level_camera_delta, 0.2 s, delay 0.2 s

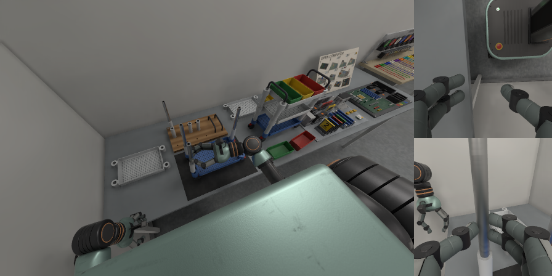R -56 502 256, -98 17 -12, -12 -1 99, 8, tips 0 -13 144, 12 13 147, -12 12 146. L -272 692 17, 13 99 9, 28 5 -96, 46, tips 0 32 146, 12 -31 147, -12 -31 147. Base. Head -22 55. Camera 755, 0 82 57, 100 0 0

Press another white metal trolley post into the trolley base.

R502509502500500498492t500533479i500470483m500473486 L500500500500500500499t500500500i500499500m500500500 B500500500 E500500
